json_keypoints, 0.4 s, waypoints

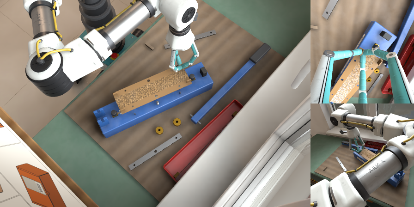R 548 -139 123, 7 -3 -100, 88 -46 7, 0, tips 0 -6 198, 2 4 199, -4 4 198. Base. Camera 818 -594 1136, -24 27 -93, 82 57 -5
{"arm": {"points": [540.4, -136.3, 242.6, 539.6, -134.8, 122.2, 557.2, -144.1, 123.7], "thumb": [0.0, -6.0, 197.5], "index": [2.4, 4.2, 198.6], "middle": [-4.2, 4.0, 198.0]}, "base": [0.0, 0.0, 0.000]}

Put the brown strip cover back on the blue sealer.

{"arm": {"points": [547.3, -144.9, 231.8, 516.5, -128.2, 108.7, 595.3, -169.1, 115.7], "thumb": [0.0, 30.7, 178.4], "index": [-40.7, -24.2, 166.7], "middle": [38.6, -22.4, 168.1]}, "base": [0.2, 0.7, 0.000]}
